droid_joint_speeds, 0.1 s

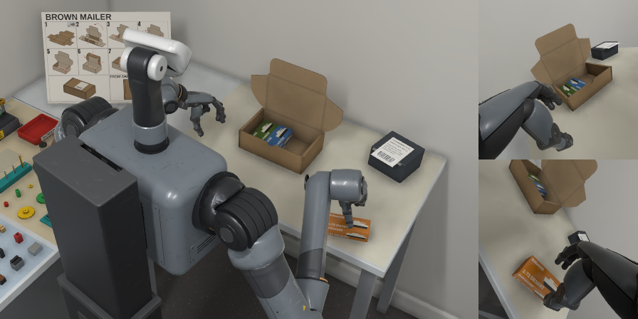R joints -3 31 -13 130 19 -79 -2, 493 -247 882, 10 -20 -97, 89 45 0, 62, tips 17 8 124, 27 86 125, 6 86 124, -13 40 67. L joints -10 36 -3 135 36 -68 25, 485 244 920, 11 -27 -96, -99 10 -14, 62, tips 17 -8 124, 27 -86 125, 6 -86 125, -13 -40 67. Torso joints 649. Base. Camera -540 -686 2035, 58 46 -67, 64 -77 2

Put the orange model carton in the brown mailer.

[-0.06, 0.01, 0.02, 0.08, -0.01, 0.00, 0.00, 0.35, 0.000, 0.000, 0.000, 0.000, 0.000, 0.000, 0.000, 0.000, 0.000, 0.000, 0.000, 0.000, -0.07, 0.00, 0.03, 0.08, -0.01, 0.00, 0.00, 0.35, 0.000, 0.000, 0.000, 0.000, 0.000, 0.000, 0.000, 0.000, 0.000, 0.000, 0.000, 0.000, 0.000, 0.008, 0.000, 0.02]
